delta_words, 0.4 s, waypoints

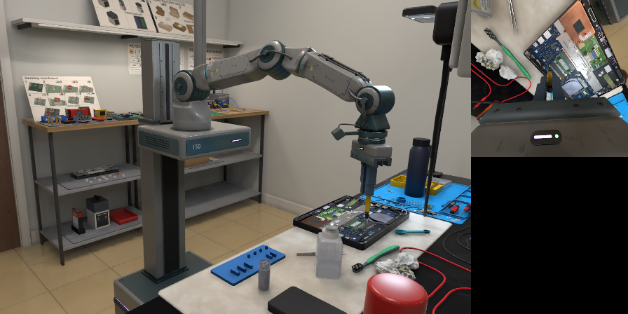R 340 279 869, 2 100 -1, -18 1 98, 10. Base. Camera 409, 1 23 97, 100 -2 0

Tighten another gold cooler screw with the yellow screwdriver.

R down 2 away 4 tipaway 1 cw 51 close 10 B500500500
